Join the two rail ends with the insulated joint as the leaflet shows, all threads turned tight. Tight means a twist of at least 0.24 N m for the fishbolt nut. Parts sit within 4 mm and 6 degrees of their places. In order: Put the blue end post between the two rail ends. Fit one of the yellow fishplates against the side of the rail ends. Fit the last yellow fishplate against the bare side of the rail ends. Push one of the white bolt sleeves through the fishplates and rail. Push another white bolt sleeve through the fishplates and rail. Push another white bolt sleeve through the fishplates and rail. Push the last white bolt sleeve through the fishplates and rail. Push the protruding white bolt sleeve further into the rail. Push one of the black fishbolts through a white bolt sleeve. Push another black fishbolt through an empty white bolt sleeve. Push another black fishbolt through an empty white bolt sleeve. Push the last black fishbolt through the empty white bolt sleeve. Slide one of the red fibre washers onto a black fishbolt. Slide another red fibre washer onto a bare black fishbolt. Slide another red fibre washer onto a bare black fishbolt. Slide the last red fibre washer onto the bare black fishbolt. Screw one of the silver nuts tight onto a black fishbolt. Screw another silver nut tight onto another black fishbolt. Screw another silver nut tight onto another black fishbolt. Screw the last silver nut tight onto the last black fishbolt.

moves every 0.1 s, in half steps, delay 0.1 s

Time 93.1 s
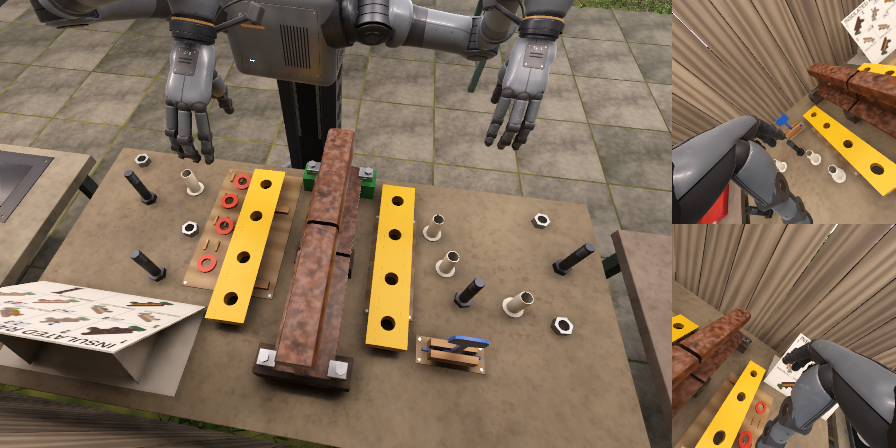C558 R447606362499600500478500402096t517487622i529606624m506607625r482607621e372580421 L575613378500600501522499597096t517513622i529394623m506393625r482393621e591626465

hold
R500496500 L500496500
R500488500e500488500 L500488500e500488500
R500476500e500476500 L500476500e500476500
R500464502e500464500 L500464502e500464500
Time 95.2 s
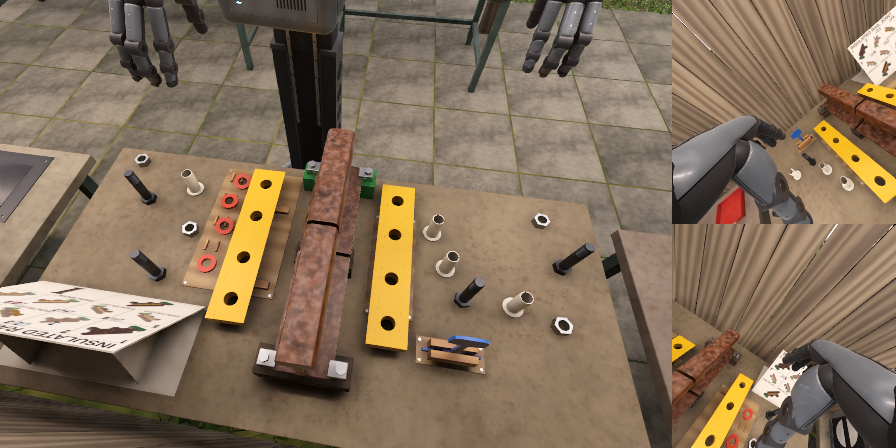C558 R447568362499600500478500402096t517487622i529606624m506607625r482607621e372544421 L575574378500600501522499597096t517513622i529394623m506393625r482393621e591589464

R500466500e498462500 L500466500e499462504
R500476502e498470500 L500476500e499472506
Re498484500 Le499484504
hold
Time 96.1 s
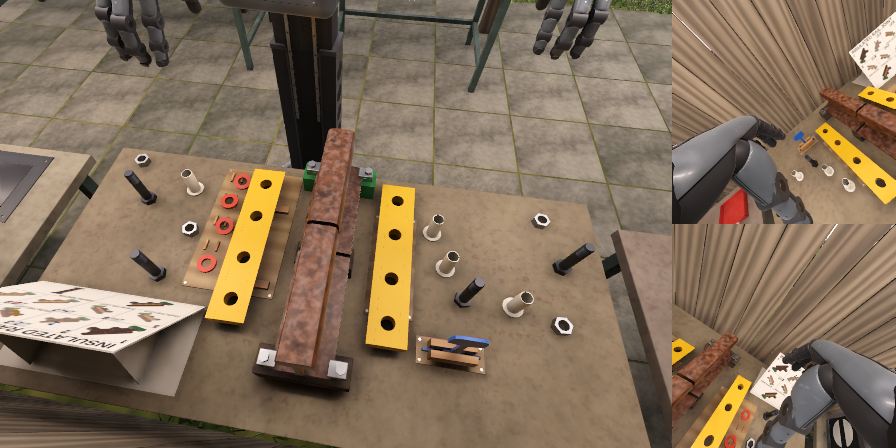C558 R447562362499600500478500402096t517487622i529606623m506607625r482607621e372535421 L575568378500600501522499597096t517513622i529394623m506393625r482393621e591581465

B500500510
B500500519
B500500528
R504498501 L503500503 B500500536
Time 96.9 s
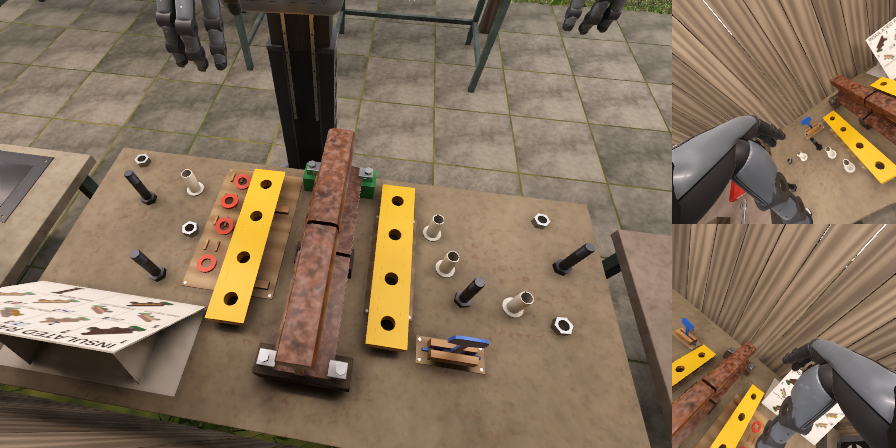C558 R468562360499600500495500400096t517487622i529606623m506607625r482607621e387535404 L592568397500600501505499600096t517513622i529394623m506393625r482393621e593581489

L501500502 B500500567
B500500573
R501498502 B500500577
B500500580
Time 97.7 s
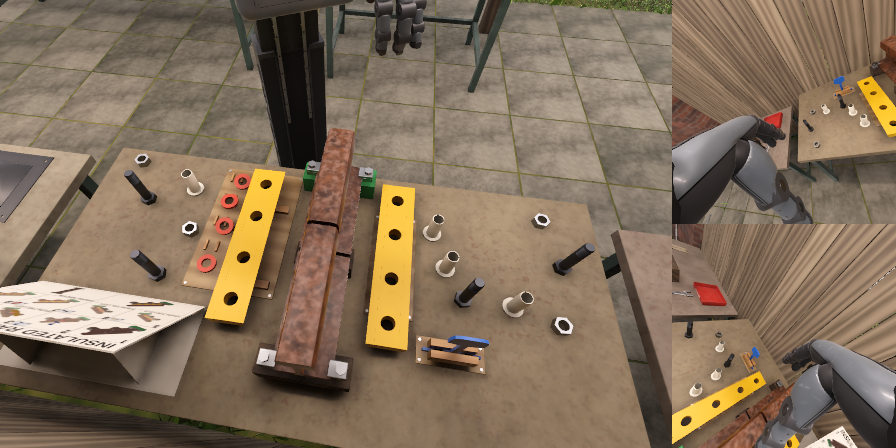C558 R520562371499600500536500407096t517487622i529606623m506607625r482607621e425535378 L618568455499600500465499594096t517513622i529394623m506393625r482393621e583581536

B500500584
B500500581
B500500579
B500500576
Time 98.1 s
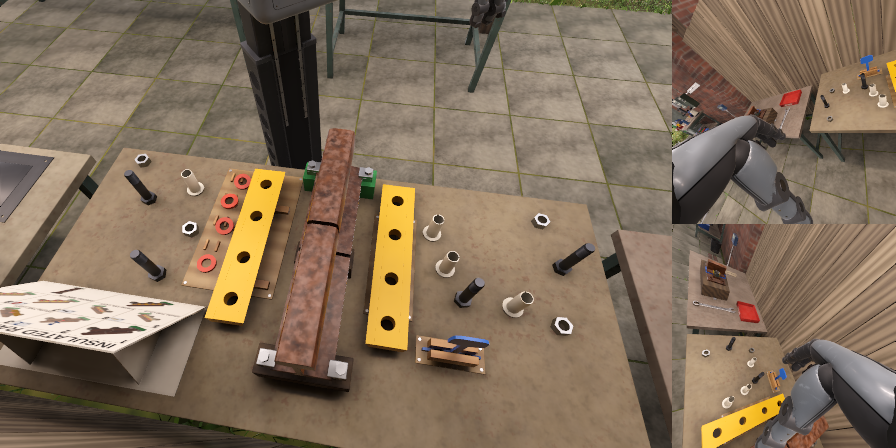C558 R547562387499600500558500418096t517487622i529606624m506607625r482607621e454535371 L621568493499600500443499582096t517513622i529394623m506393625r482393621e567581563

B500500571
B500500566
R498500500 B500500560
L499500498 B500500554
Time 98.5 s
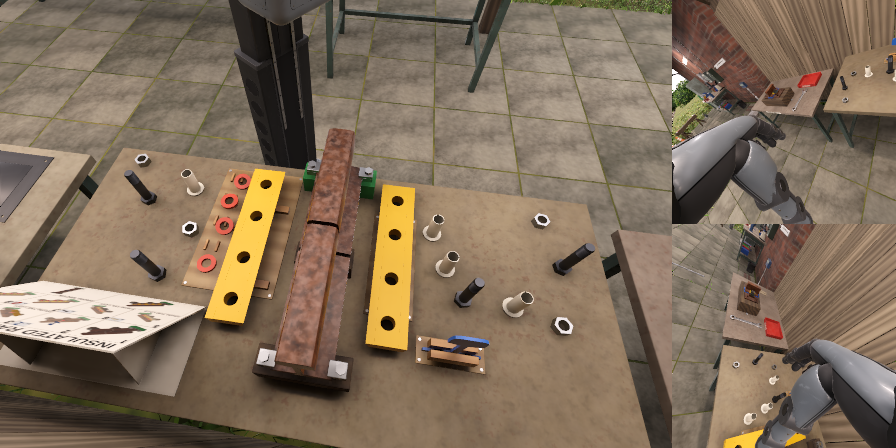C558 R567562406499600500574500433096t517487622i529606624m506607625r482607621e479535370 L616568525499600500426499568096t517513622i529394623m506393625r482393621e549581582

B500500547
R499500498 B500500539
L500498498 B500500531
R499500498 L501498496 B500500523
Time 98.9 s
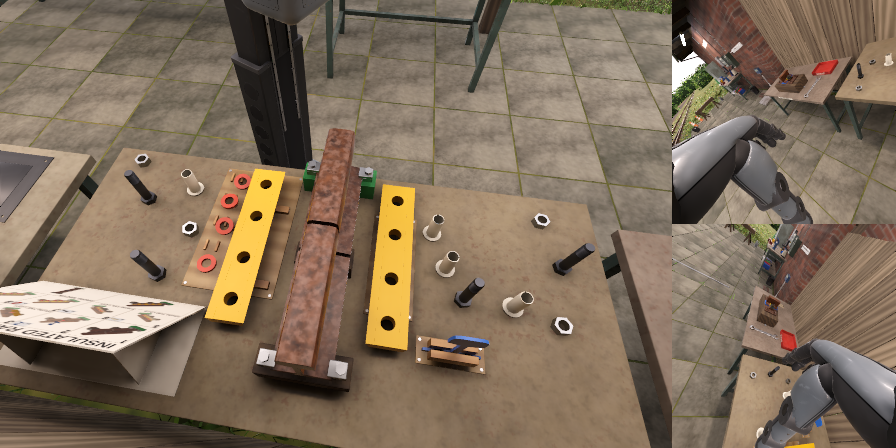C558 R578562422499600499583500445096t517487622i529606624m506607625r482607621e498535373 L608568547499600500417499555096t517513622i529394623m506393625r482393621e532581594

B500500515
R499500496 B500500507
B506500501
B518500499
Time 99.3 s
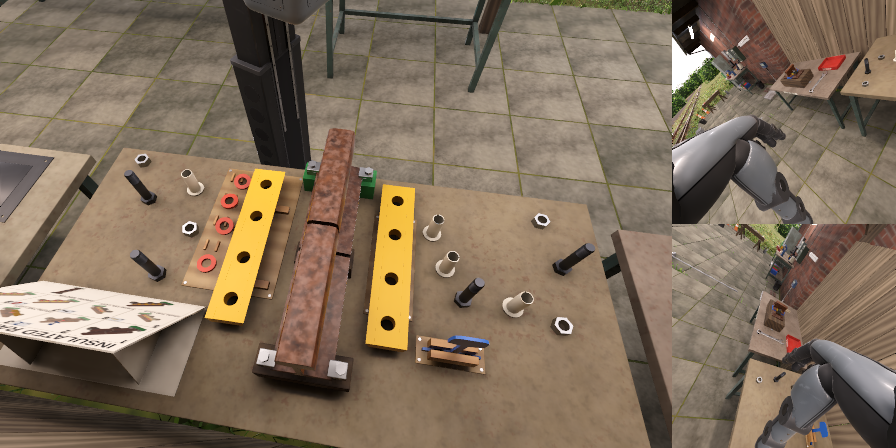C558 R581562426499600499585500448096t517487622i529606624m506607625r482607621e502535373 L606568552499600500415499552096t517513622i529394623m506393625r482393621e530581595

B534500499
L513504491 B546500499
B555500498
B559500498
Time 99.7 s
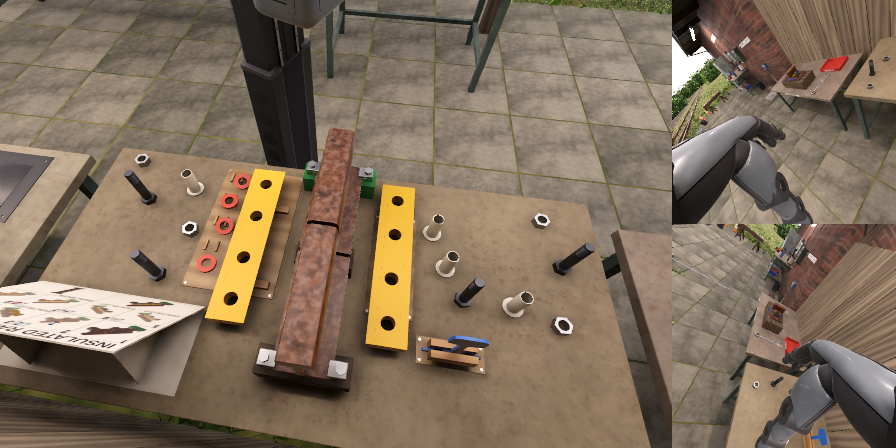C558 R593561418500600499585500448096t517487622i529606624m506607625r482607621e517535364 L619568544500600500415500552096t517513622i529394623m506393625r482393621e545581585

B559500498
R493496502 B554500499
B544500499
B532500500
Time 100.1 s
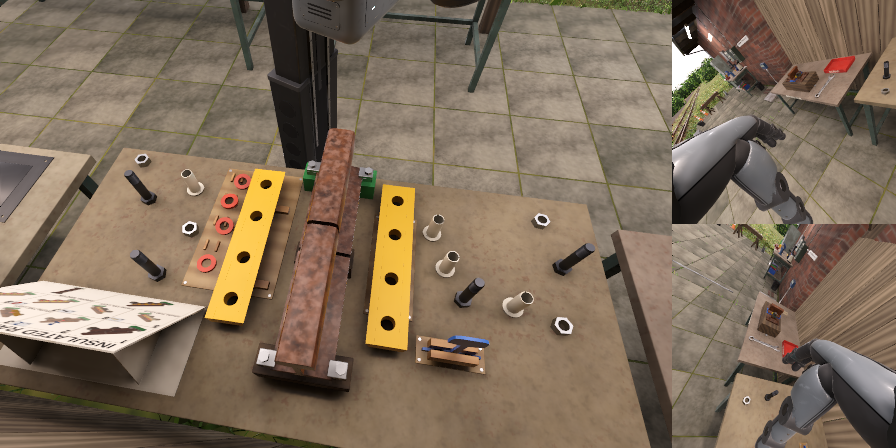C558 R613562405499600500585501448096t517487622i529606623m506607625r482607621e532535354 L639568531499600500415499553096t517513622i529394623m506393625r482393621e561581575

B517500500
B505500498
B499500492
B498500483
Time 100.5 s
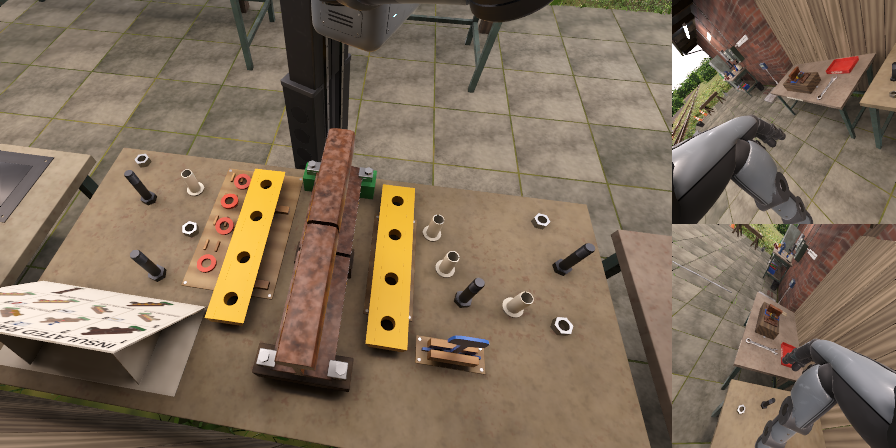C558 R621562400499600500585501447096t517487622i529606623m506607625r482607621e540535349 L648568526499600500415499553096t517513622i529394623m506393625r482393621e569581571

B499500473
R504504493 B500500463
L506502491 B501500455
R501502494 B501500448
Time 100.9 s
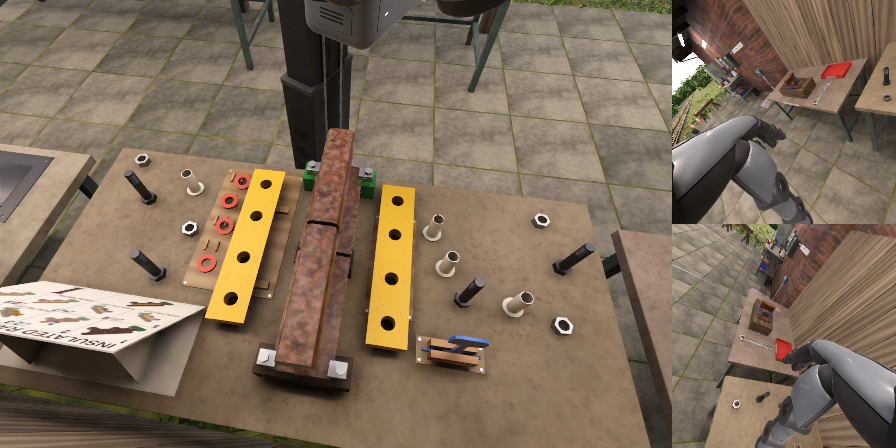C558 R614561394499600499581500442096t517487622i529606623m506607625r482607621e531535348 L650568518499600500419500559096t517513622i529394623m506393625r482393621e576581566

L499498498 B500500443
B499500437
R496498501 B500500431
B500500426
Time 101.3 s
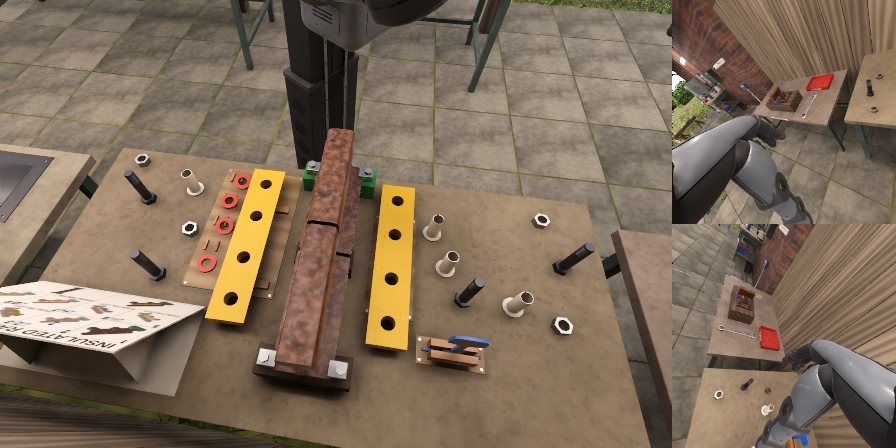C558 R601562376499600500570500429096t517487622i529606623m506607625r482607621e511535345 L657568492499600500430499571096t517513622i529394623m506393625r482393621e593580554

L501500496 B500500422
B500500419
B500500416
B500500415
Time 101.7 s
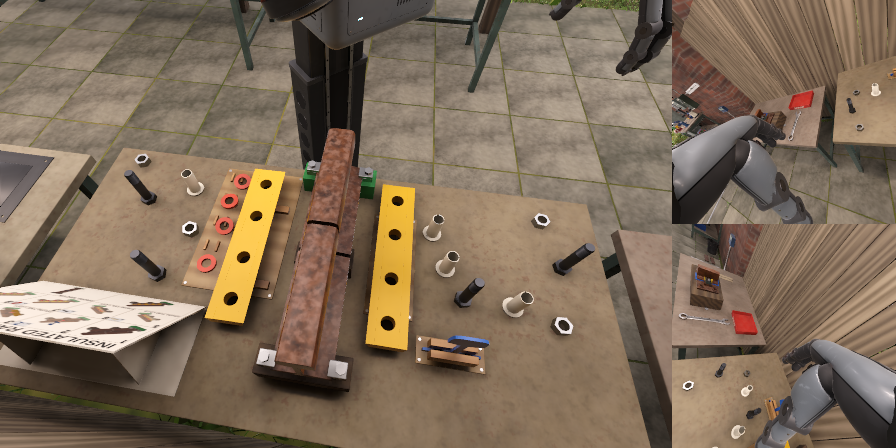C558 R580562357499600500552500415096t517487622i529606623m506607625r482607621e485535348 L660568458499600500448499585096t517513622i529394623m506393625r482393621e611580532

B500500415
B500500417
B500500418
B500500421
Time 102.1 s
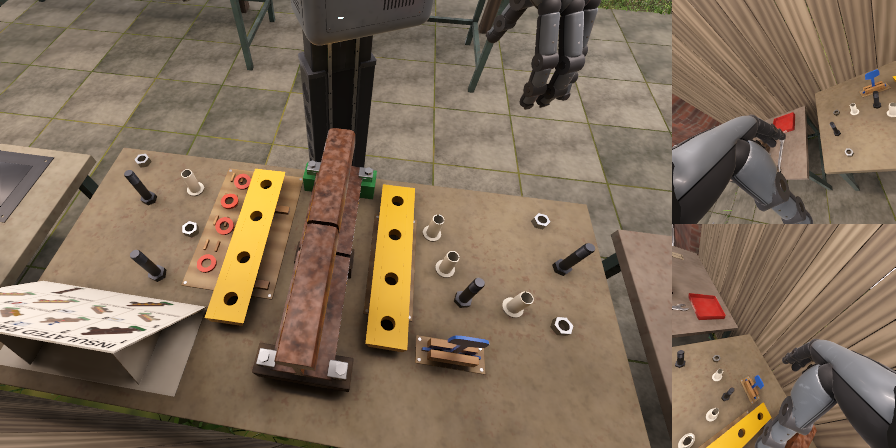C558 R547562342499600500527500404096t517487622i529606623m506607625r482607621e451535361 L653568416499600501473499596096t517513622i529394623m506393625r482393621e627580497

B500500425
B500500430
B500500435
B500500441
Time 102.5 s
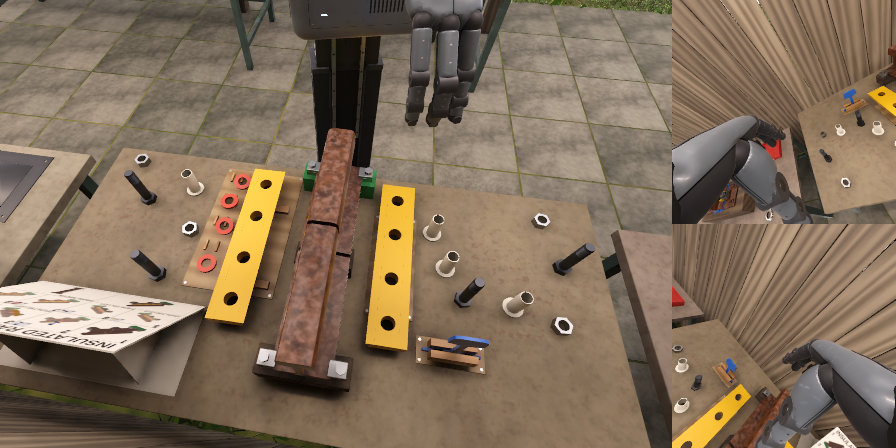C558 R523562337499600500508500400096t517487622i529606623m506607625r482607621e434535372 L641568389500600501493499600096t517513622i529394623m506393625r482393621e631580477

B500500448
L501500502 B500500456
B500500464
B500500472
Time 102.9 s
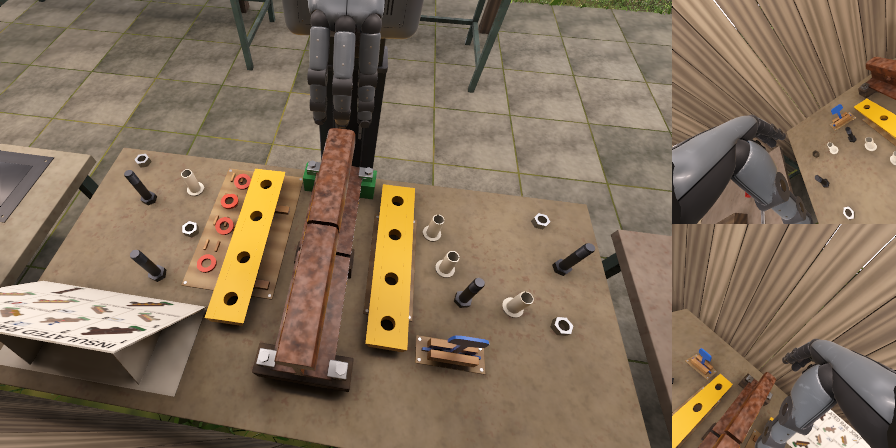C558 R503562336499600500492500400096t517487622i529606623m506607625r482607621e421535385 L627568369500600501509499600096t517513622i529394623m506393625r482393621e632580458

R504500501 L501500502 B500500480
B500500489
L503500503
hold
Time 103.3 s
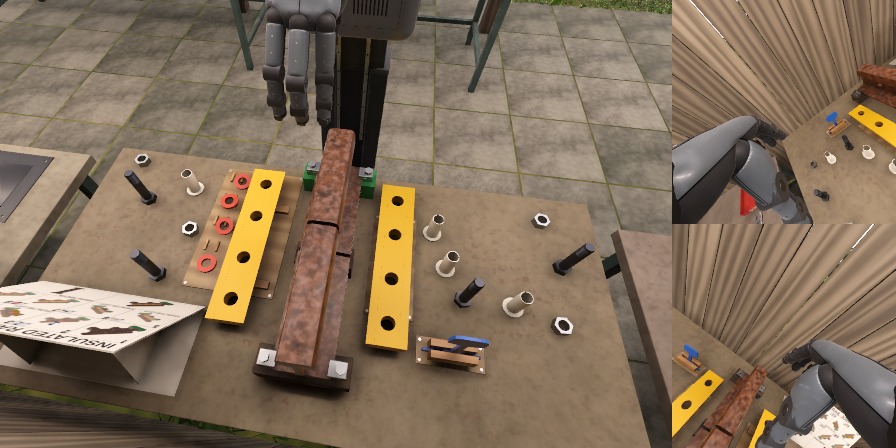C558 R495562337500600500485500401096t517487622i529606623m506607625r482607621e416535390 L621568362500600501515499599096t517513622i529394623m506393625r482393621e631581450

hold
hold
hold
hold
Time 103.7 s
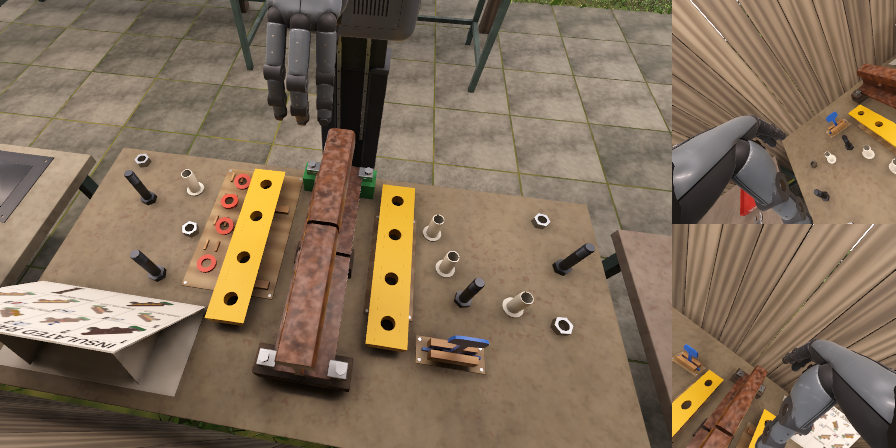C558 R495562337499600500485500401096t517487622i529606623m506607625r482607621e416535390 L622568362500600501515499599096t517513622i529394623m506393625r482393621e631581450

hold
Lr501507501
Lr503532498
Lr505561475
Lr504558450
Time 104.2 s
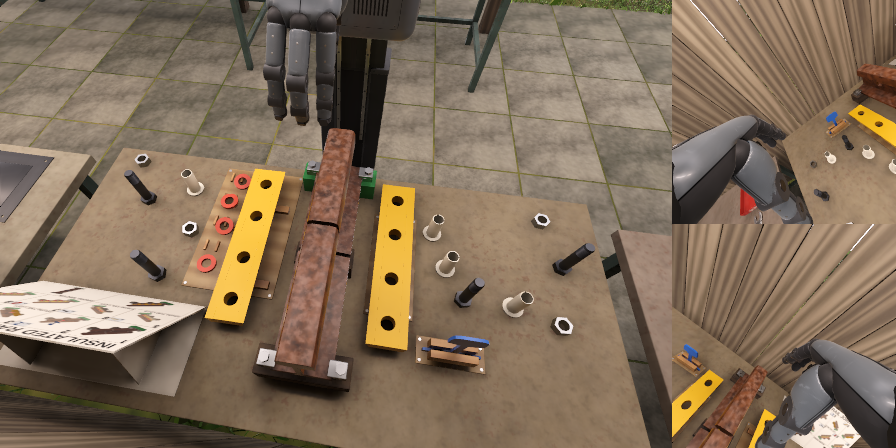C558 R495562337499600500485500401096t517487622i529606623m506607625r482607621e416535390 L622568362500600501515499599096t517513622i529394623m506393625r483403622e631581450

Lr502534452
hold
Lr500501491
Lr500500495
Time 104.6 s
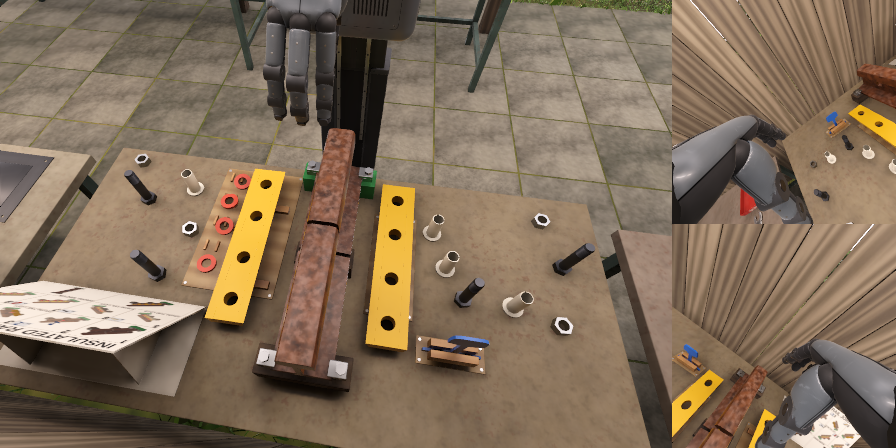C558 R495562337499600500485500401096t517487622i529606623m506607625r482607621e416535390 L621568362500600501515499599096t517513622i529394623m506393625r487460572e631581450

Rm500499500
Rm500488501r501494501 Lr500499497
Rm500457489r503467498
Ri500499500m500442465r505439475
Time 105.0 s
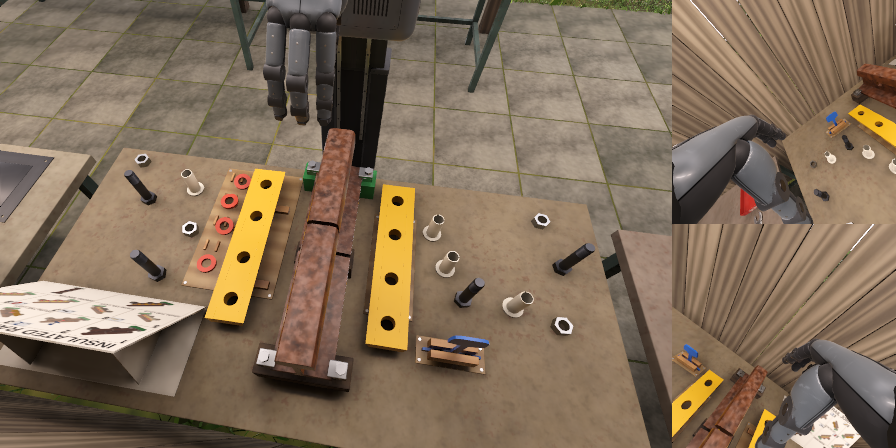C558 R495562337499600500485500401096t517487622i529606623m506600625r482603622e416535390 L622568362500600501515499599096t517513622i529394623m506393625r487460567e631581450

Rm500454455r504444454
Rm500478464r502467450
Rm500494484r500491471
Rm500498493
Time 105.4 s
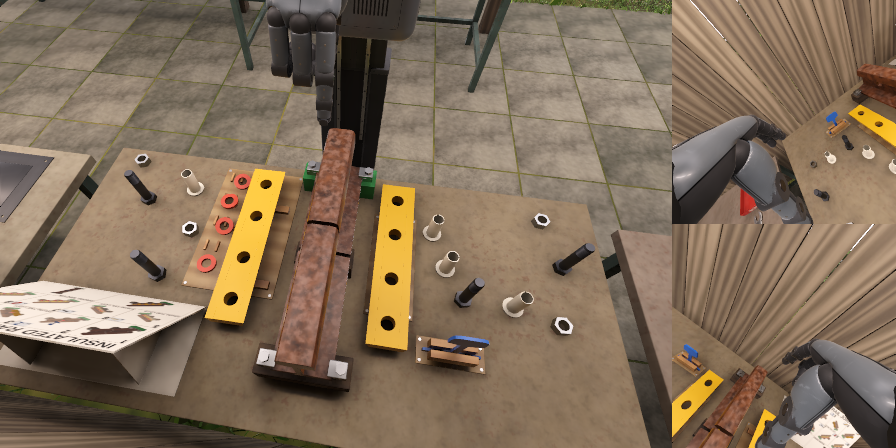C558 R495562337499600500485500401072t517487622i529605624m506546583r487542581e416535390 L622568362500600501515499599096t517513622i529394623m506393625r487460567e631581450

Rm500499495r500500495
Rt500503501i500498501
hold
hold
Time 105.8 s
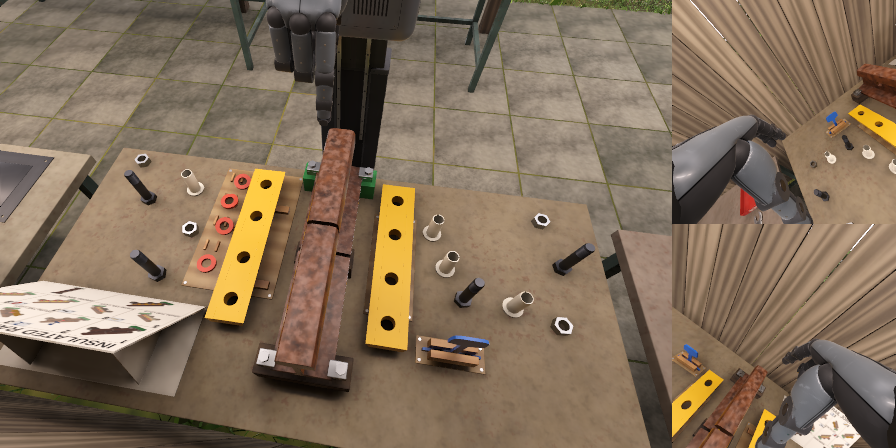C558 R495562337499600500485500401071t517487622i529605624m506544575r487540568e416535390 L621568362500600501515499599096t517513622i529394623m506393625r487460567e631581450

hold
hold
R502502500500500498500
R510508501502500492500
R522518503505498487500
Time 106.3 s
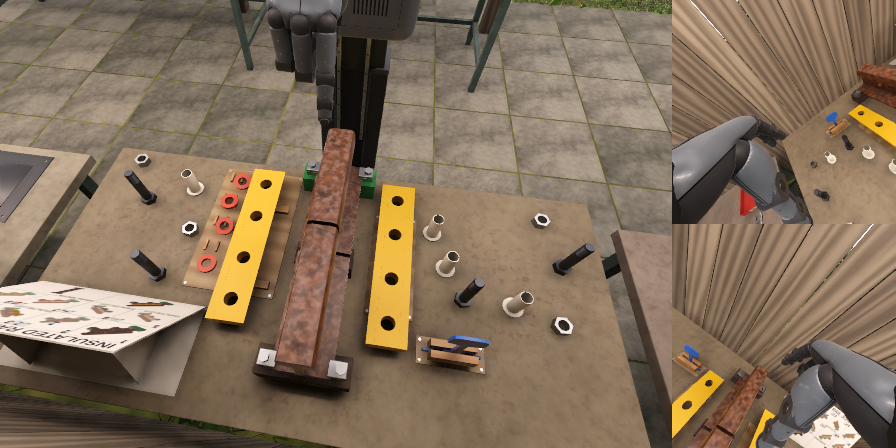C558 R495562337501600501485501401067t517490623i529603624m506544575r487541567e416535390 L622568362500600501515499599096t517513622i529394623m506393625r487460567e631581450

R533530506510496478500
R546538507512496468500e496530493
R557542512516500461500e491536494
R567542519521502452500e492548492
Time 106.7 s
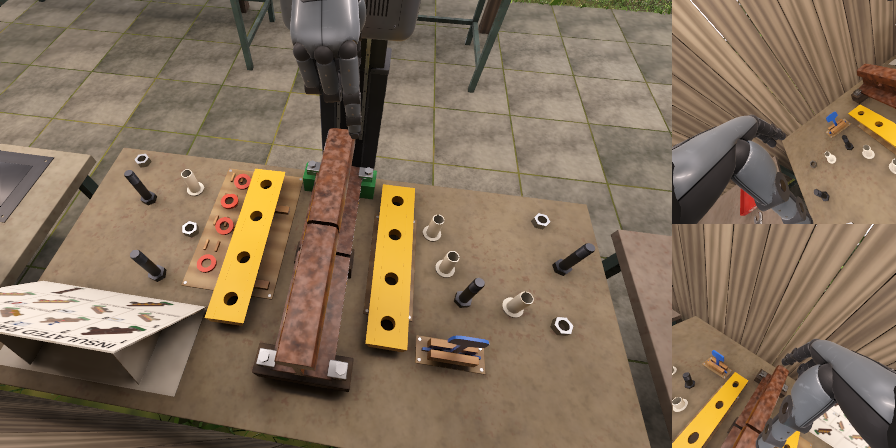C558 R506570339523597510489513402067t517490623i529603625m506544575r487541567e416542388 L621568362500600501515499599096t517513622i529394623m506393625r487460567e632581450

R576540526527502443500e492558492
R581532531533506434500e491566494
R584522536542512426500e488580497
R581512537554520419500e489586501
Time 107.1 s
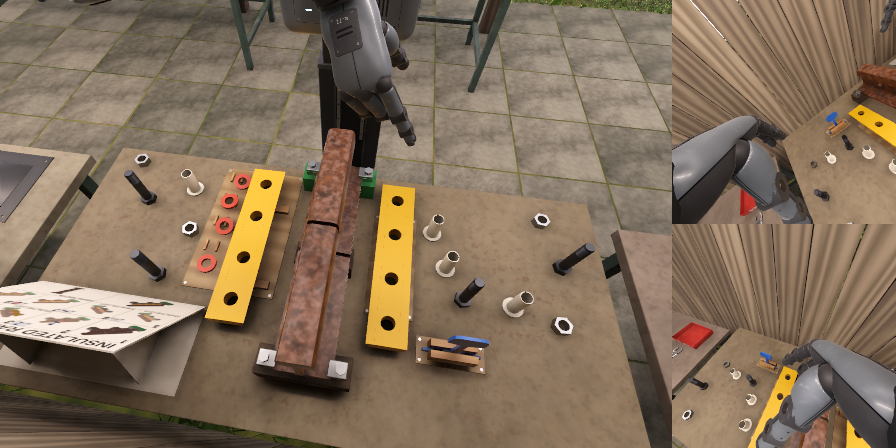C558 R523576345559577526495536407067t517490623i529603625m506544575r487541567e415552387 L622568362500600501515499599096t517513622i529394623m506393625r487460567e632581450

R576500534567526414500e490596508
R564490525583534410500e492606515
R548484508600540408500e496614524
R525484484614546407500e497616534
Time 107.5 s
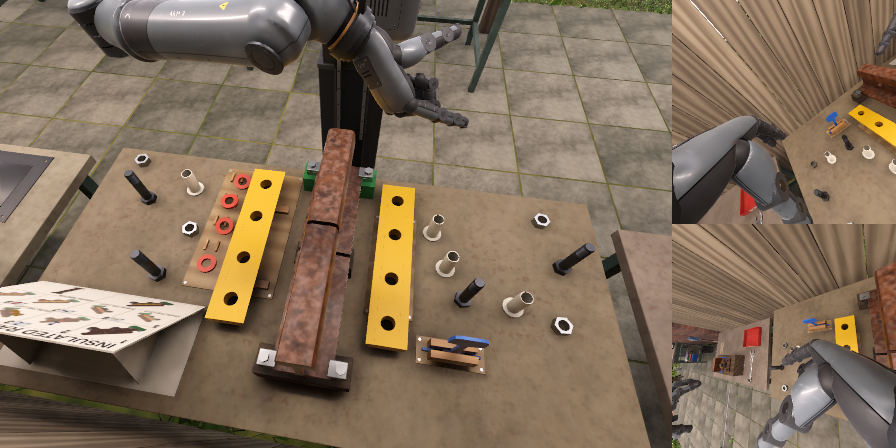C558 R540572352596498529518582445067t517490623i529603625m506544575r487540567e413577389 L622568362500600501515499599096t517513622i529394623m506393625r487460567e631581450

R499494456627550408500e501618546
R473514435635552408500e504618557
R449544417641554410500e507614568
R430584410644554411500e511610577
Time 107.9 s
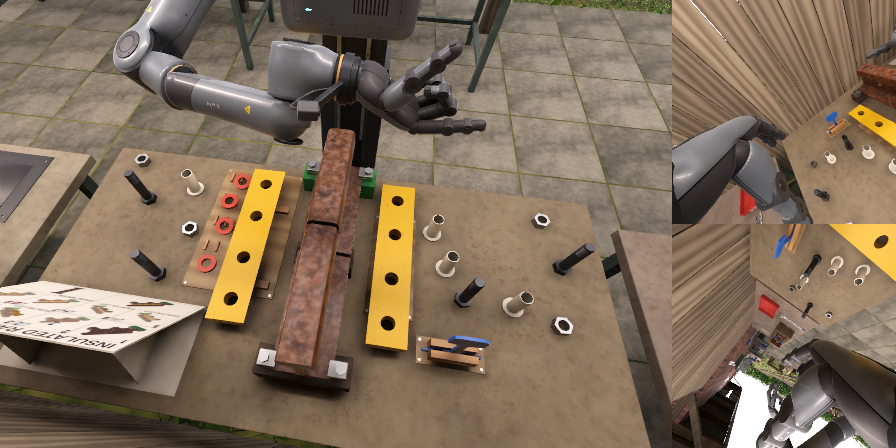C558 R537571339577444469560580505067t517490623i529603625m506544575r487540567e413595397 L621568362500600501515499599096t517513622i529394623m506393625r487460567e631581450

R418628417646556411500
R411668436646558413500
R411698467643560417500e524584601
R412710498636562421500e526570601
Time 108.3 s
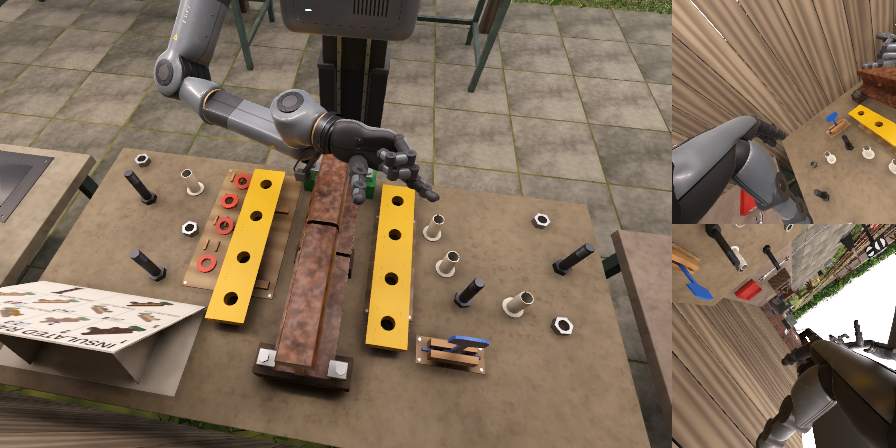C558 R518601321521488403598505520067t517490623i529603625m506544575r487540567e416617414 L621568362500600501515499599096t517513622i529394623m506393625r487460567e632581450

R406696521623568424500e528558602
R392664528605574430500e530548601
R371630529584578437500e532538595
R356606529568580443500e531530590
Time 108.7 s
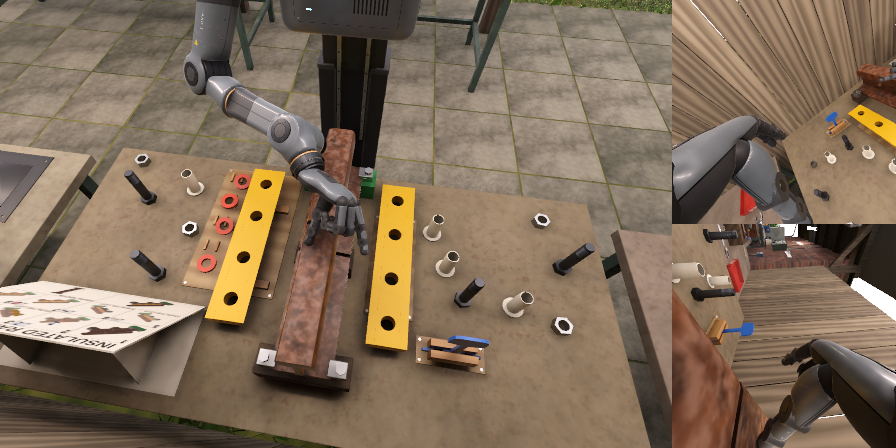C558 R495641326490565424580461455066t513491623i529603625m506544575r487540567e421629435 L622568362500600501515499599096t517513622i529394623m506393625r487460567e631581450

R352598539558582449500e532524586
R355588550552578458500e532516578
R361602561550574465500i498482508e529510573
R374608567548568473500i497470514e525506562 L494500492
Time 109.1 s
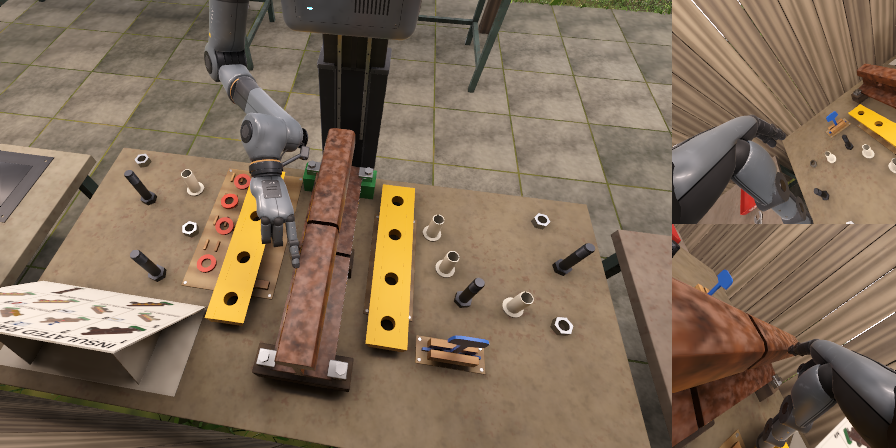C558 R466660337489593464527468409073t517490623i530615619m506544575r487541567e427634453 L622568363499600500515500599096t517513622i529394623m506393625r487460567e632581450

R400566559535558478500i499492503e523502547
R423550561529548483500i500501500e519500538 L500500500
R443536554522538487500e517500531 L505500505
R461524542515528491500e513498522
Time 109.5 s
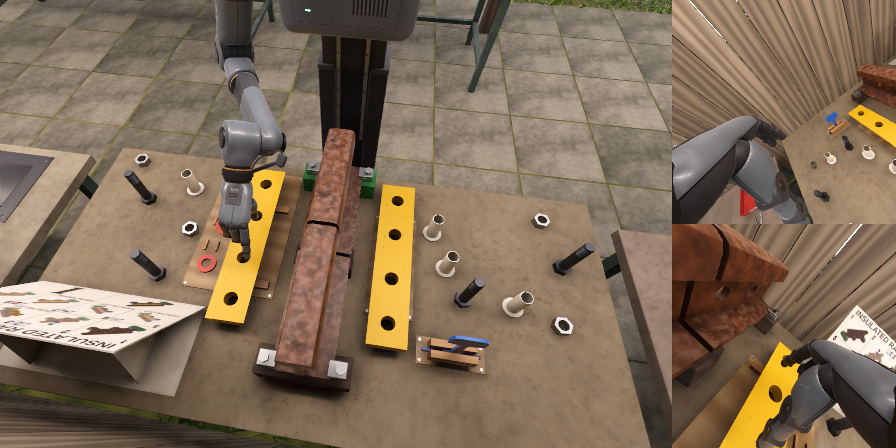C558 R447675351497600491484491402066t517490623i528600625m506544575r487541567e432635466 L621568362500600501515499599096t517513622i529394623m506393625r487460567e632581450

R473516526509518496500
R485508509
R496504501
hold
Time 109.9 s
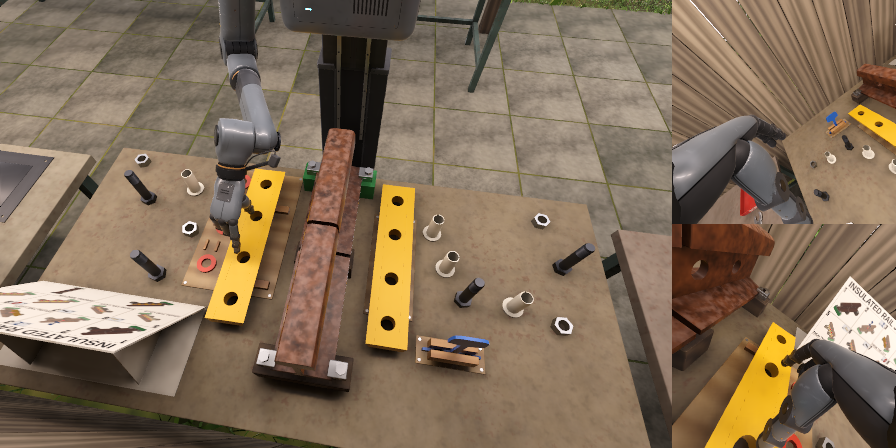C558 R442678355499600497474497404066t517490623i529601625m506544575r487541567e434634469 L621568362500600501515499599096t517513622i529394623m506393625r487460567e631581450

hold
hold
L491510494t500499500i500501500m500501500
L481522485t500494502i499506501m500507500
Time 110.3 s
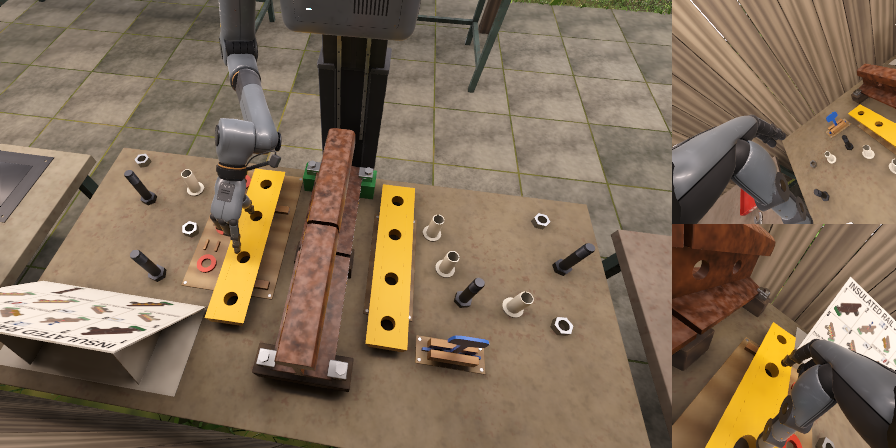C558 R442678356499600497474497404066t517490623i529601625m506544575r487541567e434634469 L622568362500600501515499599096t517513622i529394623m506393625r487460567e631581450

L468542471t500488502i499511501m500512500
L455560458t500486502i499514501m500512500
L445572449t500489500i499513500m500512500
L442578444t500491499i499512500m500512500
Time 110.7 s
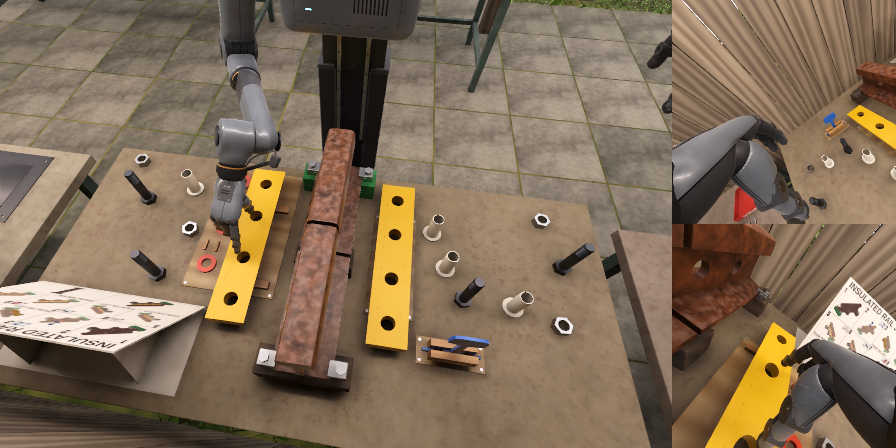C558 R442678356499600497474497404066t517490623i529601625m506544575r487541567e434634469 L614578355500600501515499599078t517500624i528407625m506405625r487460567e631582450

L441580442t500491499i499511500m500512500
L441580440498500500500t500488500i499512500m500512500
L442580436t500487500i499510500m500512500e509470471
L445578434i500505500m500505500e509458457
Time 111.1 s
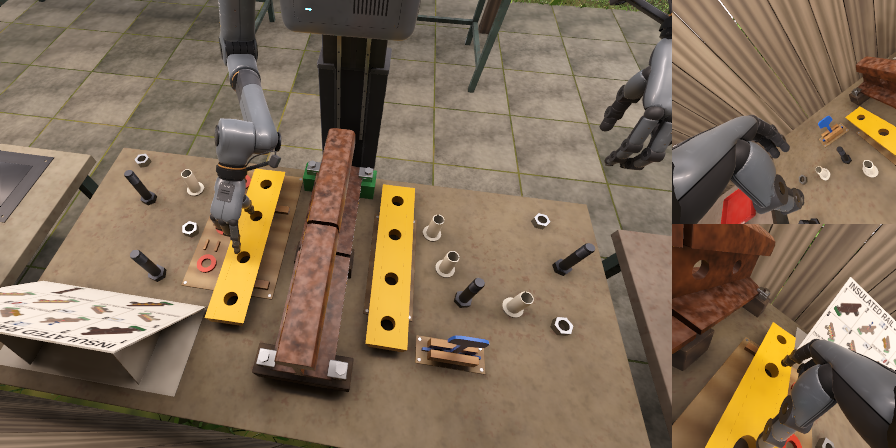C558 R442678355499600497474497404066t517490623i529601625m506544575r487541567e434634469 L601595342500600501515499599052t517489624i526422625m506420625r487460567e632579447

L445578432t500497500i500503500m500504500
L447574431t500498500m500502500
L456564437i500503500
L462552447t500492499i500505499m500505499r500500498
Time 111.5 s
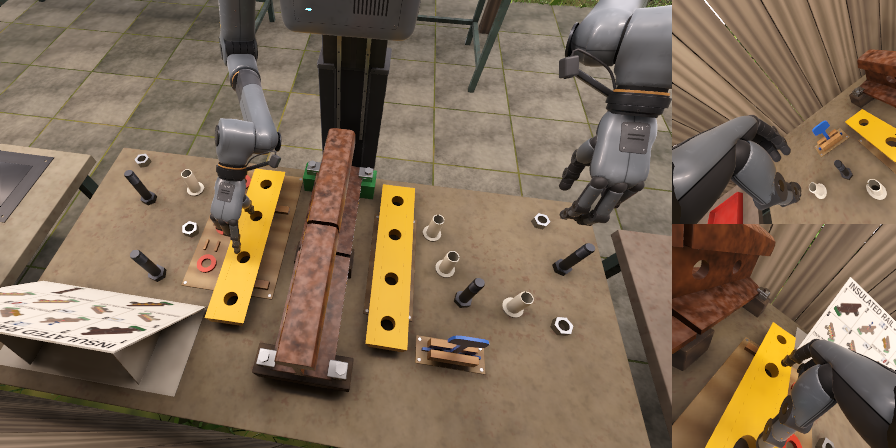C558 R442678355499600497474497404066t517490623i529601625m506544575r487541567e434634469 L589613327500600502515498599039t517482624i526426625m506426625r487460567e633565431

L467548452t500499500i500499500m500501500r500501500
L476542455i500498500m500499500r500500501e489472446
L482534458r500500501e493542455
L479534460
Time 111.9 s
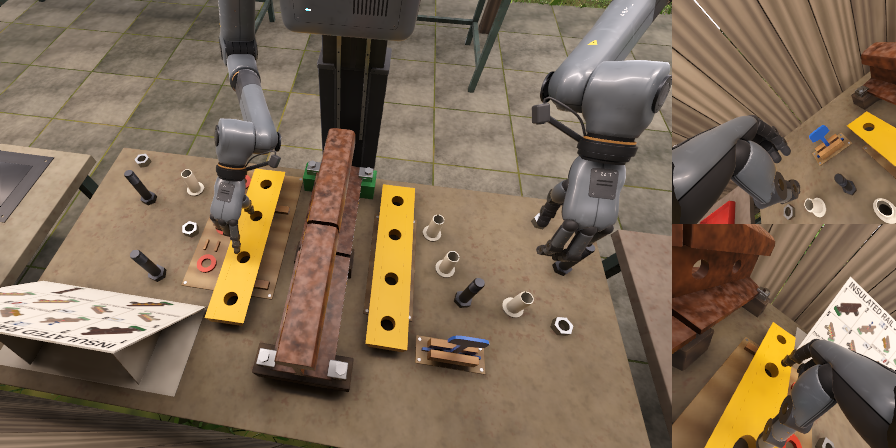C558 R442678356499600497474497404066t517490623i529601625m506544575r487541567e434635469 L584622319500600501515499599037t517480623i526426625m506427624r487460567e632557422

L480538458
L471550445
L460564432
L453572424498500500500
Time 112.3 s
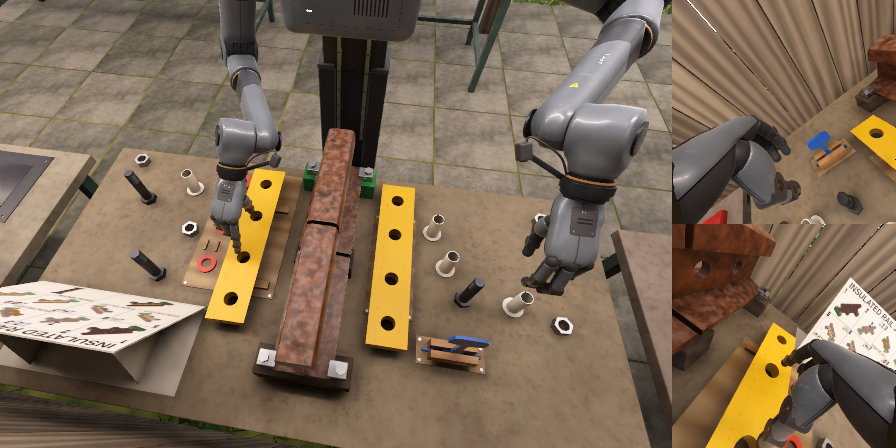C558 R443678356499600497474496404066t517490623i529601625m506544575r487541567e434635469 L578632308500600501515499599038t517481624i526426625m506426624r487460567e629575412

L454572422
L457568425
L463562433
L473546452
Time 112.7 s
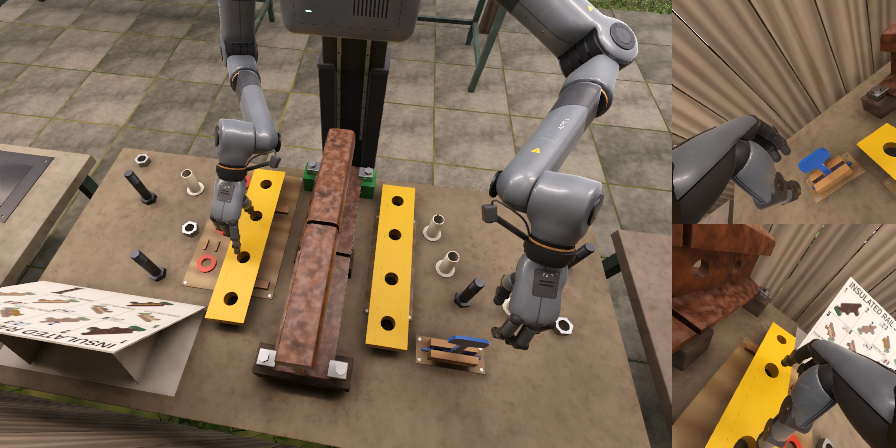C558 R442678355499600497474497404066t517490623i529601625m506544575r487541567e434635469 L568647292500600501516499599039t517481624i526426625m506426624r487460567e616592397

L485528469
L495514486
L499504496
hold
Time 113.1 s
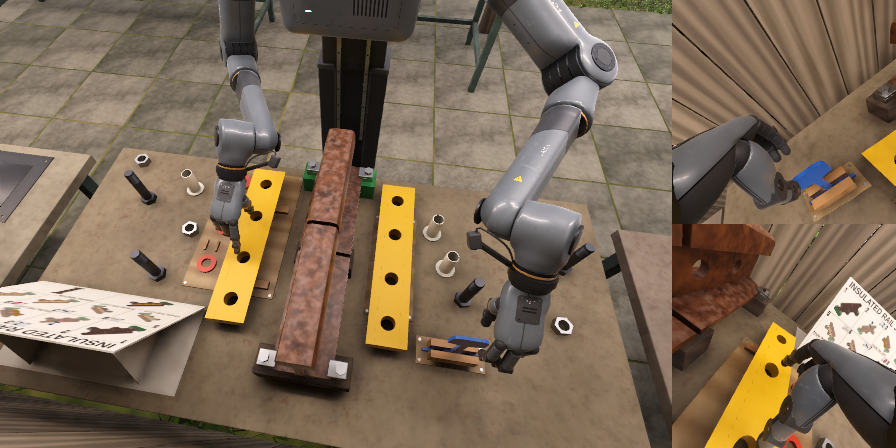C558 R442678355499600497474497404066t517490623i529601625m506544575r487541567e434635469 L564652286500600500516500599039t517481624i526426625m506426624r487460567e609597391

hold
hold
hold
L500510502t500494500i500505500m500505500
L495522503
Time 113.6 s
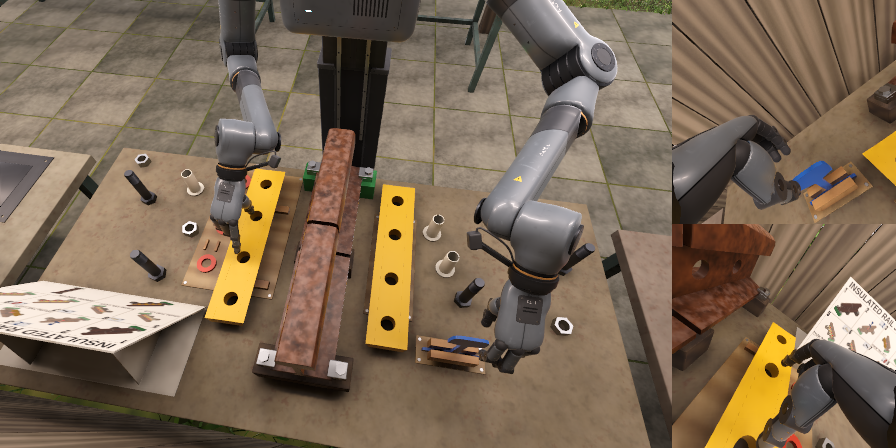C558 R442678355499600497474497404066t517490623i529601625m506544575r487541567e434635469 L564652286500600500515500599038t517481624i526426625m506426624r487460567e609597391

L489536503m500505500
L487542503500502500500t500496500i500505500m500505500
L487538503t500496500i500505500m500505500
L491528504t500496500i500505500m500505500
